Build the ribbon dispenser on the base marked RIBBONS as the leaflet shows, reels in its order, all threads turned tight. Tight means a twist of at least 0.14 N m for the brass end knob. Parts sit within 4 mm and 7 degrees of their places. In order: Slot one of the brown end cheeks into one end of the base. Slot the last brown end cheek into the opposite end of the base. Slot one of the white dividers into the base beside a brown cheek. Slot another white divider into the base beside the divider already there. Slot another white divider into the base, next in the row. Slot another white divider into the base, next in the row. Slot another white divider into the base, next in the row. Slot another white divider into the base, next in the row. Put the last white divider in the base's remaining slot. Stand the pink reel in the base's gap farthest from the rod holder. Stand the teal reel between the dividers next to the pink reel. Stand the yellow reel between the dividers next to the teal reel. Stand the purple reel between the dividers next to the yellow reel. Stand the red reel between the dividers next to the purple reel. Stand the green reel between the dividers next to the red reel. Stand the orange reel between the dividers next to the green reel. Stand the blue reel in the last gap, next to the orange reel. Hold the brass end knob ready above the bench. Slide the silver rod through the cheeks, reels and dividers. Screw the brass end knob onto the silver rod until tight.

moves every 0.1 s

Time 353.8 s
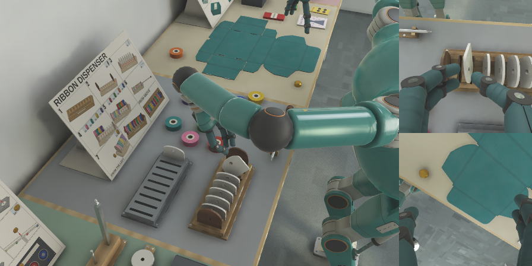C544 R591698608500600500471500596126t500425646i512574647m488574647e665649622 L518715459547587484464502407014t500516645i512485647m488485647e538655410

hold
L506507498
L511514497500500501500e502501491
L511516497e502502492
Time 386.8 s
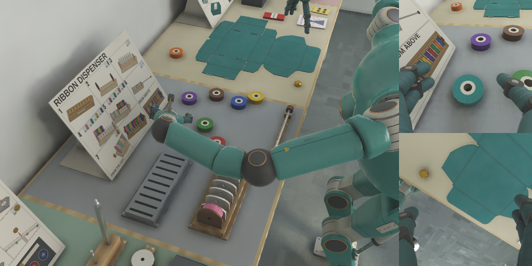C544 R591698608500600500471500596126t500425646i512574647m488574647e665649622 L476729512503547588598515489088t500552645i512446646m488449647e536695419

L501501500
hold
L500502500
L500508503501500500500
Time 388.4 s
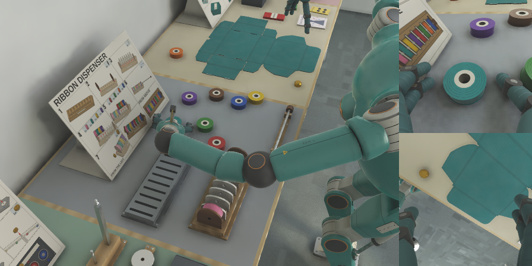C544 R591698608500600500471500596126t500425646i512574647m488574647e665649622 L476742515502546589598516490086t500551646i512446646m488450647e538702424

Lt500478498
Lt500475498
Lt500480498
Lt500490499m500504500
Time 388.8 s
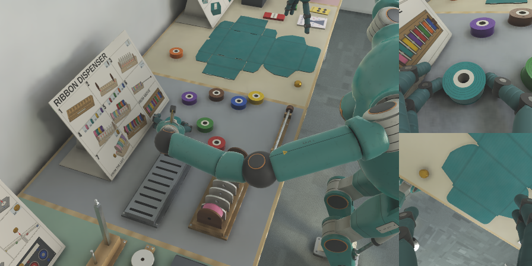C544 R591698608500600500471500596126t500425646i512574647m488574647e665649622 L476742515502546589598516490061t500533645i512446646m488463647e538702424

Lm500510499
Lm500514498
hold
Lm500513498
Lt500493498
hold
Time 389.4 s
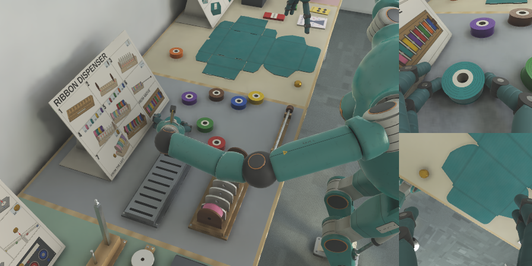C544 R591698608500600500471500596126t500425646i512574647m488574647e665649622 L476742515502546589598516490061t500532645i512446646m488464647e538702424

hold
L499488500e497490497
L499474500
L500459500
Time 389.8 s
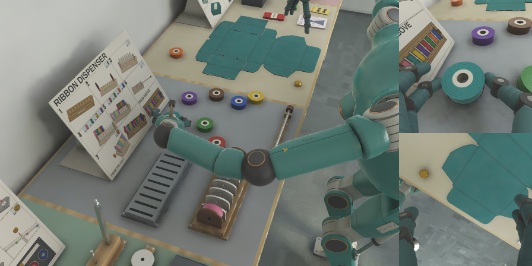C544 R591698608500600500471500596126t500425646i512574647m488574647e665649622 L476735515502546589598516490061t500532645i512446646m488464647e537699422

L501453498499500499500
L503449492496501500500
L507453483491502500500
L511467470485504500500e500458477
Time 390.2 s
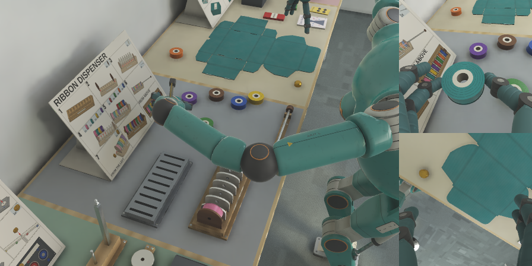C544 R591698608500600500471500596126t500425646i512574647m488574647e665649622 L478714510503555584598515487061t500532645i512446646m488464647e535686415

L515481458479505501500e502460476
L518492452476505501500e505466477
L519496451475506502500e506470481
L519498451475506502500e507473483
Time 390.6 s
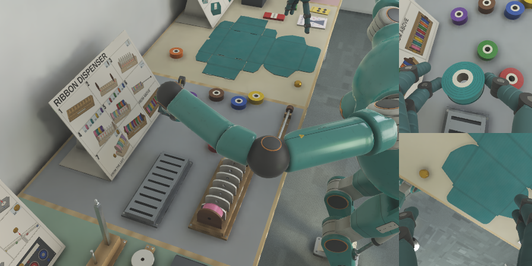C544 R591698608500600500471500596126t500425646i512574647m488574647e665649622 L486711489507580559596511475061t500532645i512446646m488464647e537671405

L519499452475506503500e508475484
L519499452475506504500
L519498452475506504500
L520499452475506504500
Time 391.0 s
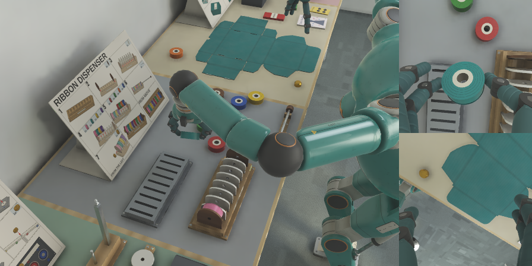C544 R591698608500600500471500596126t500425646i512574647m488574647e665649622 L495712467505596526593505464061t500532645i512446646m488464647e542661397

L520499452475506505500
L520500452475506506500
L519500453476506507500
L520500453476506507500
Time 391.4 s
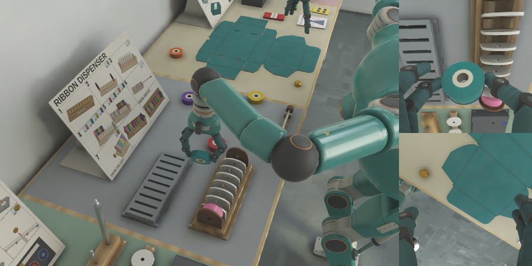C544 R591698608500600500471500596126t500425646i512574647m488574647e665649622 L503712445495599490590500456061t500532645i512446646m488464647e547656390

L520501453476505508500
L519506455477505508500
L517512460480505507500e512498486
L512517473487503505500e508499491
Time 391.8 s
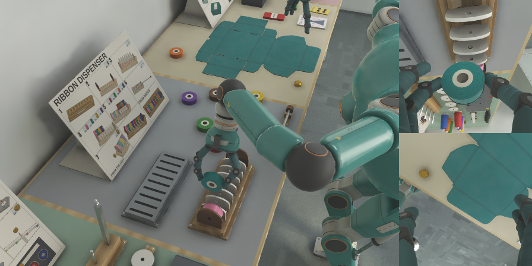C544 R591698608500600500471500596126t500425646i512574647m488574647e665649622 L510715426483590461587495451061t500532645i512446646m488464647e553655383

L506519487493502502500e501504498
L502513495
L500505499499500500500
hold
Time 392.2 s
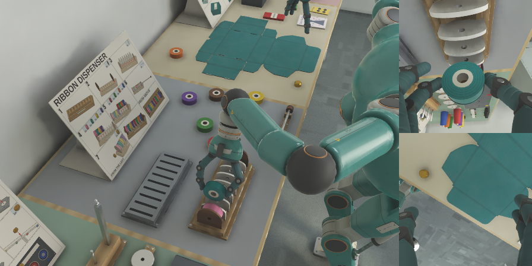C544 R591698608500600500471500596126t500425646i512574647m488574647e665649622 L511719424481589458587495450061t500532645i512446646m488464647e554656382

hold
L502501499499501500500
L504502498498502501500
L503504498499502501500
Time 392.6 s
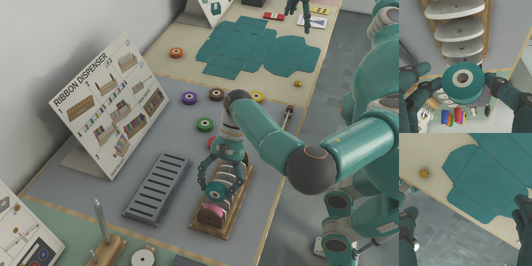C544 R591698608500600500471500596126t500425646i512574647m488574647e665649622 L512720423480588456586494449061t500532645i512446646m488464647e554656382

L501507500
L500511500
L500515501
L500520501
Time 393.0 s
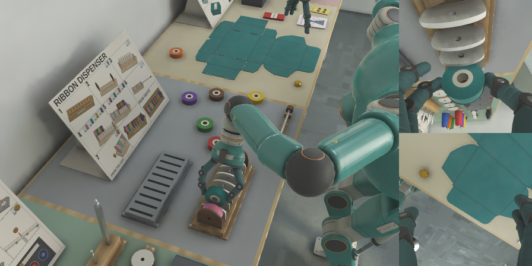C544 R591698608500600500471500596126t500425646i512574647m488574647e665649622 L512724423479588457585495448061t500532645i512446646m488464647e553657382

L500523500
L500518500
L500512500
L500507500
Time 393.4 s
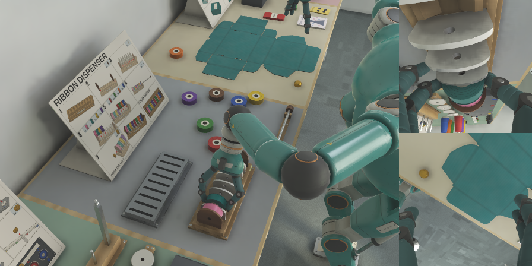C544 R591698608500600500471500596126t500425646i512574647m488574647e665649622 L512733423479588457585494448061t500532645i512446646m488464647e552660382

L500505500
hold
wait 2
Lt500520500m500483500
Lt500530498m500477499
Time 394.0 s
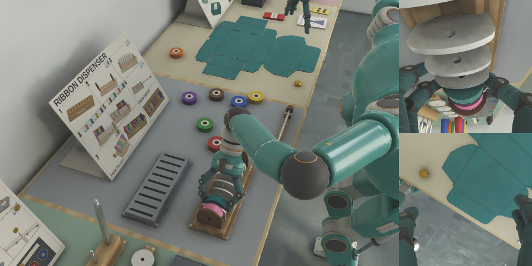C544 R591698608500600500471500596126t500425646i512574647m488574647e665649622 L512733423479588457585495448063t500535645i512446646m488463647e552661383

Lt500529498m500477499
Lt500513499m500489498
Lt500498501m500502499
Lt500492502m500506500
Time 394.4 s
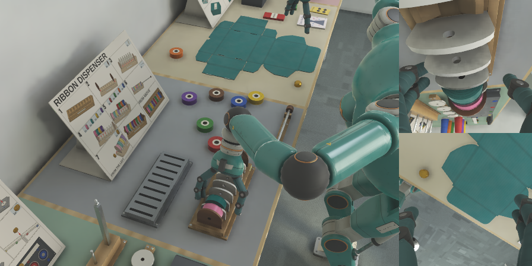C544 R591698608500600500471500596126t500425646i512574647m488574647e665649622 L512734423479588457585495448098t500560644i512446646m488443646e552661383

Lt500493501m500506500
hold
Lt500498500
hold
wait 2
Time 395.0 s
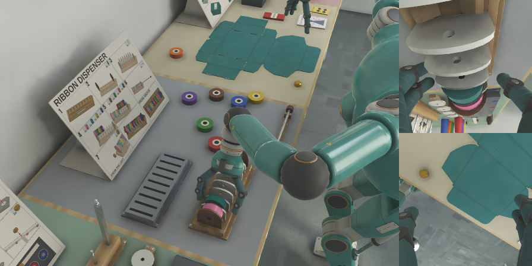C544 R591698608500600500471500596126t500425646i512574647m488574647e665649622 L512734423479588457585495448088t500552645i512446646m488448646e552661383

L500487500
L500473502
L502463510503501498500
L506461520506503496500
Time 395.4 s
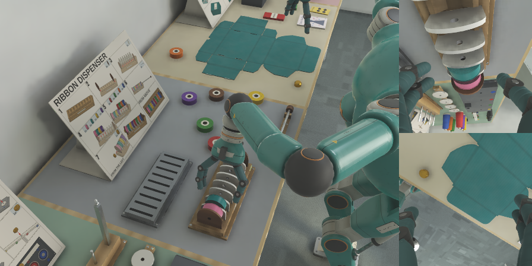C544 R591698608500600500471500596126t500425646i512574647m488574647e665649622 L513721426480589460585495447088t500552645i512446646m488449646e553658382

L509470533511505494500e499487505
L512485544515507492500e495491509
L514495550516508491500
L514499551516509490500
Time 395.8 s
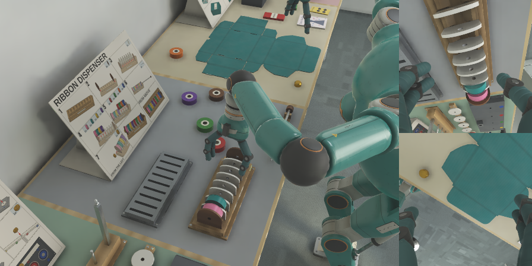C544 R591698608500600500471500596126t500425646i512574647m488574647e665649622 L519715446488598481578498437088t500552645i512446646m488449646e551654386

L514500551516508489500
L514500551516508489500
L513500552516508489500
L513501551516508488500e487508519
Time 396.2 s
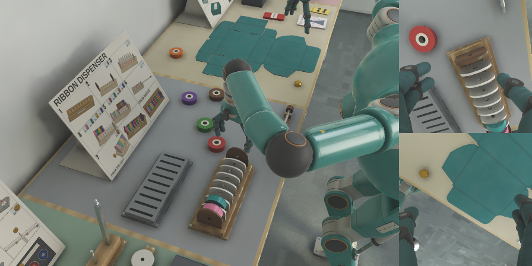C544 R591698608500600500471500596126t500425646i512574647m488574647e665649622 L525715469504600505569501428088t500552645i512446646m488449646e545657393

L513501551516508488500e487508521
L514500551515508488500
L514501551514508487500
L513501552514508487500
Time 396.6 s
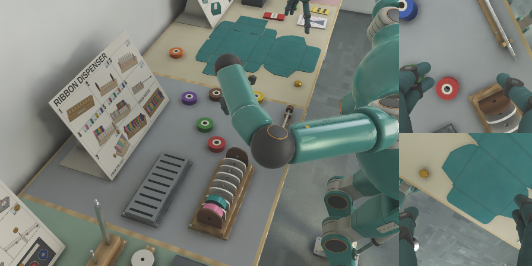C544 R591698608500600500471500596126t500425646i512574647m488574647e665649622 L531715492524594524560505420088t500552645i512446646m488449646e539662404

L513502552514508486500
L513502552514508486500e489520534
L513501552513508486500
L514501552513508486500
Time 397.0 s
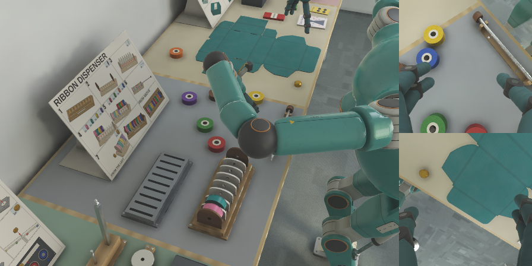C544 R591698608500600500471500596126t500425646i512574647m488574647e665649622 L538715515547580537551509415088t500552645i512446646m488449646e533671420

L514503552512508485500
L513502552512508485500
L513504552511507485500e504526551
L513508550510507485500e508523554
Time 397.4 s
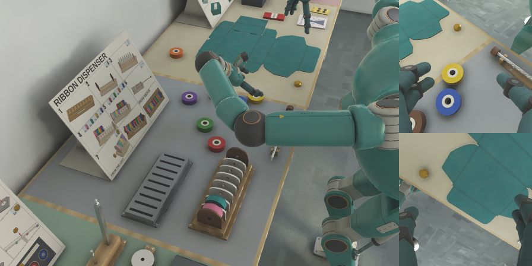C544 R591698608500600500471500596126t500425646i512574647m488574647e665649622 L544716538568560542544513411088t500552645i512446646m488449646e533683441

L512518543509506487500e512524551
L509528533507505490500
L505531519
L502527507501501498500
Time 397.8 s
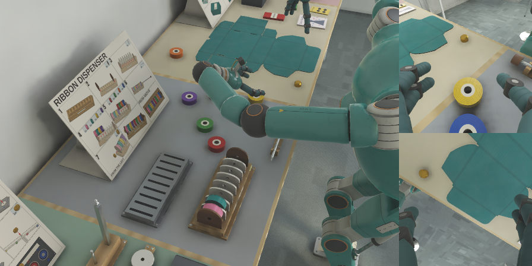C544 R591698608500600500471500596126t500425646i512574647m488574647e665649622 L548727550578547542539515409088t500552645i512446646m488449646e539693460

L499515501
hold
hold
L500500500
L501501500
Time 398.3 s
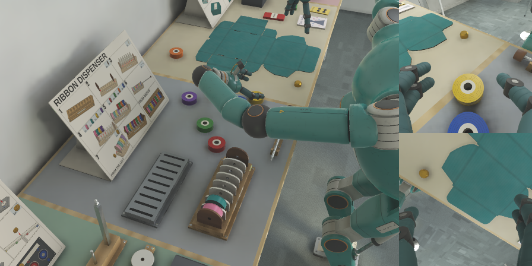C544 R591698608500600500471500596126t500425646i512574647m488574647e665649622 L547730550578547542539515409088t500552645i512446646m488449646e540695461

L503508501500499500500
L506516503
L506520503
L504521502
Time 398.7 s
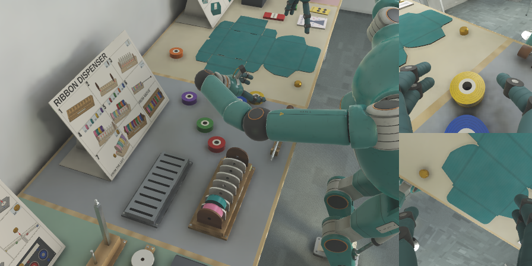C544 R591698608500600500471500596126t500425646i512574647m488574647e665649622 L549735551578547542540515410088t500552645i512446646m488449646e541698462

L503519501
L502515501500500501500
L501509501
hold
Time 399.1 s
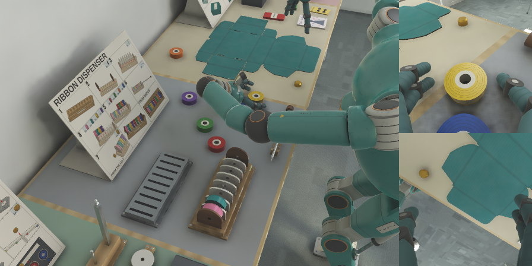C544 R591698608500600500471500596126t500425646i512574647m488574647e665649622 L550742551577547542540515410088t500552645i512446646m488449646e543701463

hold
hold
Lt500483500m500519500
Lm500520500
L500500500m500517500
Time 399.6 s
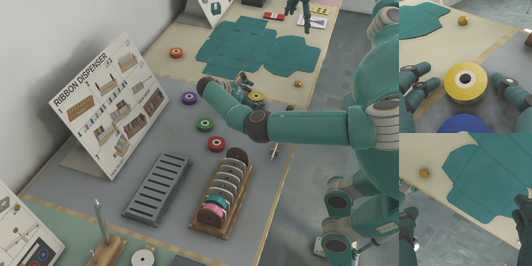C544 R591698608500600500471500596126t500425646i512574647m488574647e665649622 L550742551577547542540515410070t500540646i512446646m488461647e543701463

Lt500495500
Lt500497500m500505500
Lt500494499m500507500
Lt500491498m500509500
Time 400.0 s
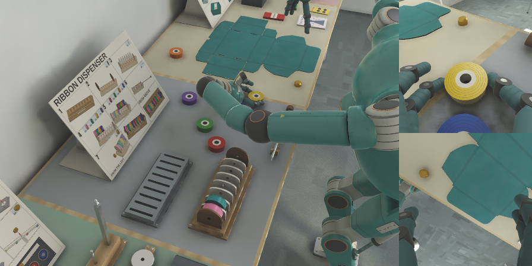C544 R591698608500600500471500596126t500425646i512574647m488574647e665649622 L550742551577547542540515410064t500537646i512446646m488467647e543701463

Lt500490498m500511499
Lt500490498m500513498
Lm500516496
hold
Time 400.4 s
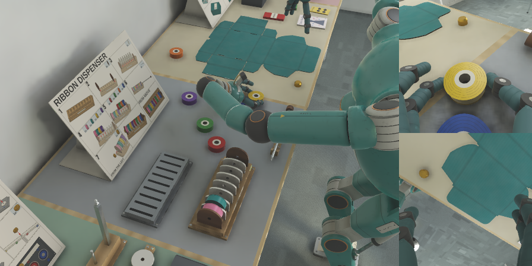C544 R591698608500600500471500596126t500425646i512574647m488574647e665649622 L550742551577547542540516410062t500535645i512446646m488466647e543701463

hold
L500488500
L500473500e492486493
L499458500e489478491
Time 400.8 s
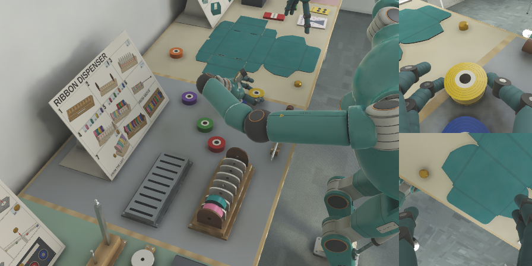C544 R591698608500600500471500596126t500425646i512574647m488574647e665649622 L550736551577548542540516410062t500535645i512446646m488467647e541699462

L499451498e489475489
L497449490498498503500
L494454479496496506500
L490468465493494510500
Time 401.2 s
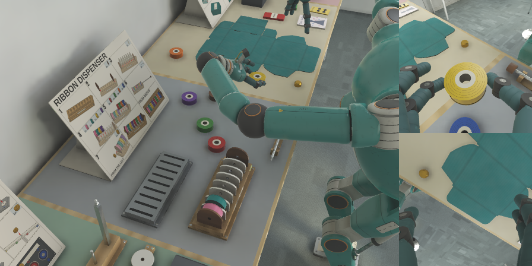C544 R591698608500600500471500596126t500425646i512574647m488574647e665649622 L549716547573553543542515411062t500535645i512446646m488467647e536687452

L487484454491493514500e488470447
L485494448489492516500e493469445
L485497447489492515500e498471448
L486498447488492515500
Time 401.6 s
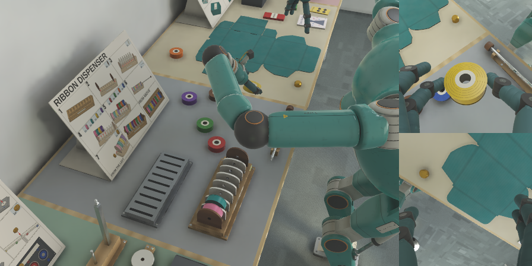C544 R591698608500600500471500596126t500425646i512574647m488574647e665649622 L542712525554573542550512414062t500535645i512446646m488467647e532674429

L486499448487491515500
L486497448487491515500
L486499448486492514500
L485499448485492513500e512476469
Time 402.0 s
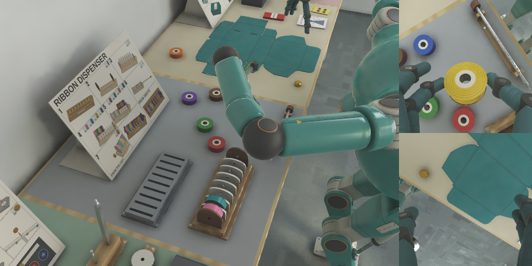C544 R591698608500600500471500596126t500425646i512574647m488574647e665649622 L536712502530590531559508420062t500535645i512446646m488467647e536664411

L485499449485491513500e513477472
L485499449485491513500e514482474
L486500449484492513500e513486477
L485499449484492512500e513488479
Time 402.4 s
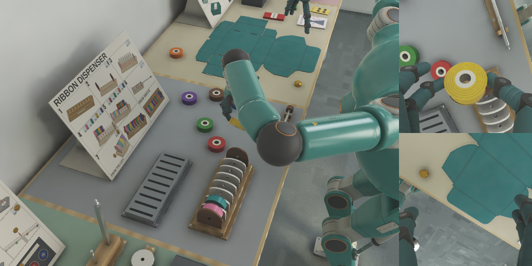C544 R591698608500600500471500596126t500425646i512574647m488574647e665649622 L529712479508599513568503427062t500535645i512446646m488467647e542656399

L485499449484491511500e513490480
L485499449483491511500e512492482
L485499449482491511500e510494486
L485501449482491510500e509496488
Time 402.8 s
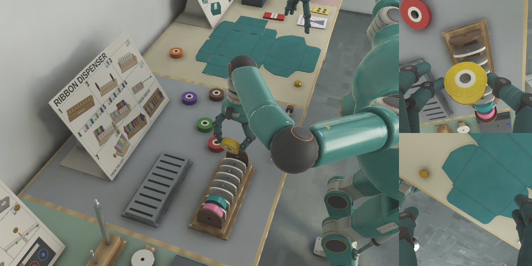C544 R591698608500600500471500596126t500425646i512574647m488574647e665649622 L522712456492599488578499437062t500535645i512446646m488467647e547652391

L485502450482492510500
L486506452483492509500
L487511457485493508500
L491517471489495505500
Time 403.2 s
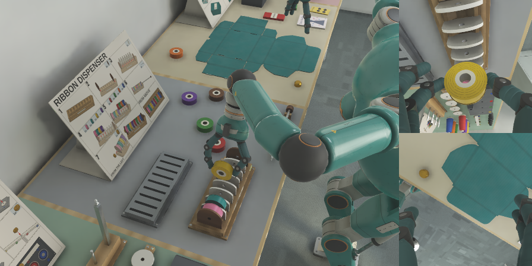C544 R591698608500600500471500596126t500425646i512574647m488574647e665649622 L515714435482591463585496448062t500535645i512446646m488467647e550653386

L496520485494497502500
L498513494497499501500
hold
hold
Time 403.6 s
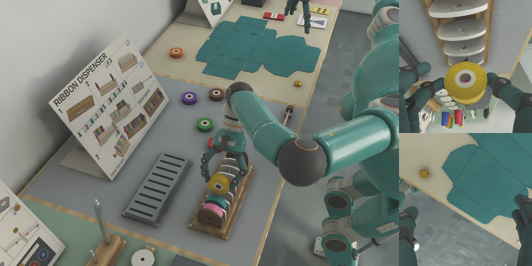C544 R591698608500600500471500596126t500425646i512574647m488574647e665649622 L514719431481588457587494450062t500535645i512446646m488467647e550655386

hold
L501504501499500501500
L501509502498501502500
L501513501
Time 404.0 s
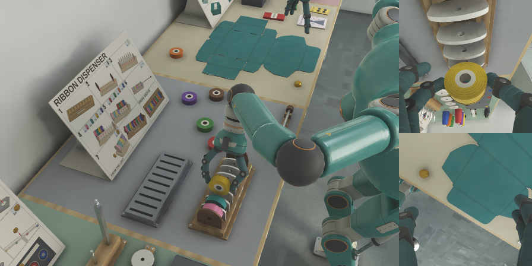C544 R591698608500600500471500596126t500425646i512574647m488574647e665649622 L514721431480587456586495450062t500535645i512446646m488467647e549656387

L500516500
L500520500
L500522501
L500519501e497504504
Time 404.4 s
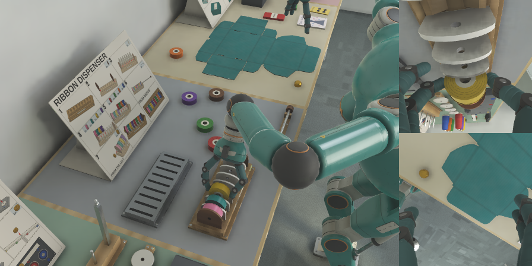C544 R591698608500600500471500596126t500425646i512574647m488574647e665649622 L514730431479587456586495450062t500535645i512446646m488467647e548659388

L500512500
L500507500
L501505500
hold
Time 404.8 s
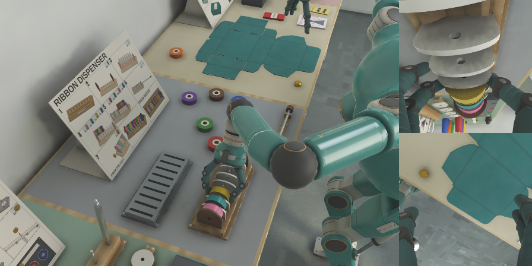C544 R591698608500600500471500596126t500425646i512574647m488574647e665649622 L514733431479587456586495450062t500535645i512446646m488467647e547660389

L500501500
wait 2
Lt500510500m500490500
Lt500526499m500478500
Lt500529497m500477499
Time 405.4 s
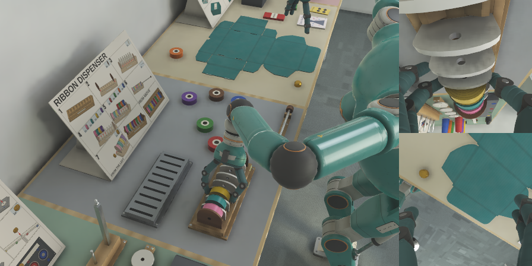C544 R591698608500600500471500596126t500425646i512574647m488574647e665649622 L514734431479587456586495450075t500544645i512446646m488460647e547660389

Lt500518498m500480498
Lt500499500m500496499
Lt500491502m500503500
hold
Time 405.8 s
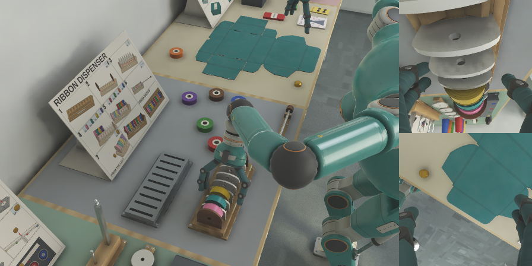C544 R591698608500600500471500596126t500425646i512574647m488574647e665649622 L514734431479587456586495450097t500559644i512446646m488444646e547660389

Lm500504500
Lm500502500
Lt500499500
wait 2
L500487500
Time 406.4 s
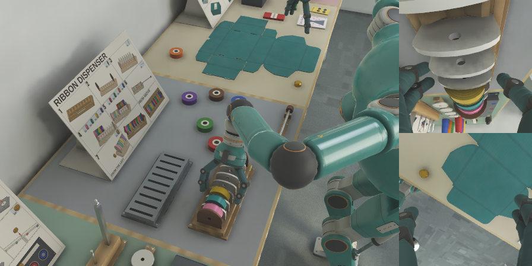C544 R591698608500600500471500596126t500425646i512574647m488574647e665649622 L514734431479587456586495450088t500552645i512446646m488449646e547660389

L499473502
L498463510503498498500
L495460520507497496500
L491470533513495495500
